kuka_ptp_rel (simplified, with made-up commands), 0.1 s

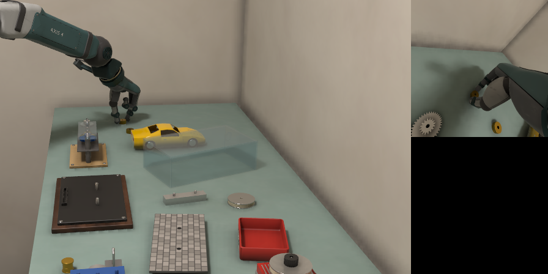R joints 31 52 62 28 15, 710 -371 17, 10 12 -99, 73 -68 -1, 10, tips 15 28 124, 15 62 126, 7 45 63. Torso joints 488. Base. Camera -869 -650 512, 95 3 -32, 4 -100 3

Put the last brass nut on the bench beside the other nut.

PTP_REL {A1 0.19, A2 -1.24, A3 1.30, A4 -0.20, A5 0.45}
GRIP(33.1)
SET_thumb({thumb_x 0.0, thumb_y -5.5, thumb_z -0.1})
SET_index({index_x 0.1, index_y 7.3, index_z -0.6})
SET_middle({middle_x 0.0, middle_y -0.5, middle_z 2.0})
